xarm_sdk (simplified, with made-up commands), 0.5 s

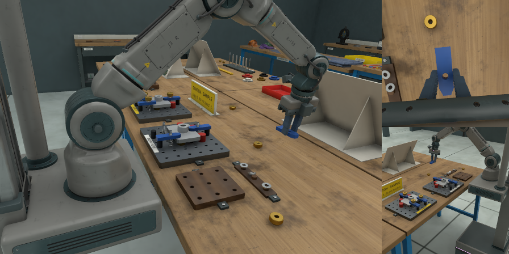R 659 16 114, 1 17 -99, 100 -5 1, 26. Base. Camera 10 -590 460, 40 83 -39, 91 -42 3
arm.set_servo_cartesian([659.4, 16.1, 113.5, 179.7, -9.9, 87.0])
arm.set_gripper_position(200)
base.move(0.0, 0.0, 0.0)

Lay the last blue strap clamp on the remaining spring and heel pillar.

arm.set_servo_cartesian([542.4, 118.1, 114.5, 179.8, -10.2, 119.2])
arm.set_gripper_position(0)
base.move(0.0, 0.1, 0.0)
